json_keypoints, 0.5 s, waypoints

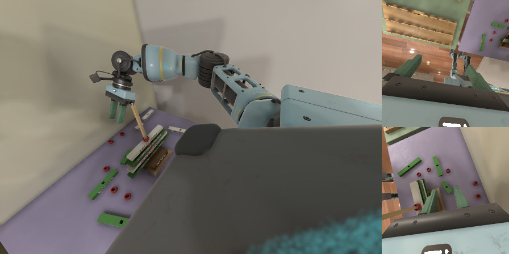R 592 -277 219, 6 57 -82, 99 -11 0, 38. L 372 344 548, 0 0 -100, 0 -100 0, 110. Base. Head -63 45. Camera 152 -72 551, 32 -63 -71, -89 -46 0
{"right": {"points": [585.0, -345.6, 317.4, 563.2, -273.9, 219.3, 621.0, -280.3, 219.0]}, "left": {"points": [371.7, 343.9, 667.8, 371.9, 278.9, 547.8, 371.7, 408.9, 547.8]}, "base": [0.0, 0.0, 0.000], "head": [-1.095, 0.783]}

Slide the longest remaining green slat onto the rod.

{"right": {"points": [561.6, -253.2, 323.5, 568.4, -188.9, 218.3, 617.1, -220.7, 218.2]}, "left": {"points": [371.6, 344.0, 668.0, 371.9, 279.0, 548.0, 371.7, 409.0, 548.0]}}
